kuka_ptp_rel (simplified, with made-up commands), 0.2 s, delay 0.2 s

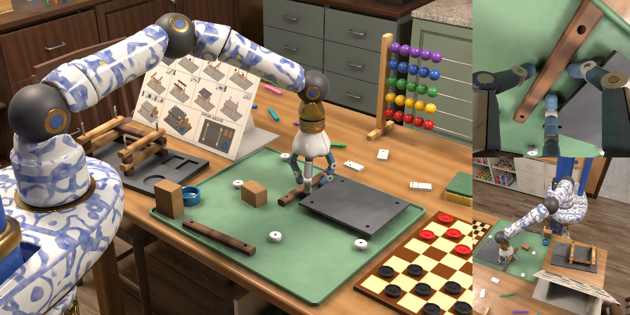R joints 17 75 -50 67 57 62 39, 496 -392 23, 0 0 -100, -33 -94 0, 46, tips 0 -31 146, 27 16 147, -27 16 146. Torso joints 532. Base. Camera -786 -801 840, 79 37 -48, 41 -91 -4

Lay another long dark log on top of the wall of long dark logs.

GRIP(35.9)
SET_thumb({thumb_x 0.0, thumb_y 1.9, thumb_z 0.0})
SET_index({index_x -1.5, index_y -0.8, index_z 0.0})
SET_middle({middle_x 1.4, middle_y -0.8, middle_z 0.0})
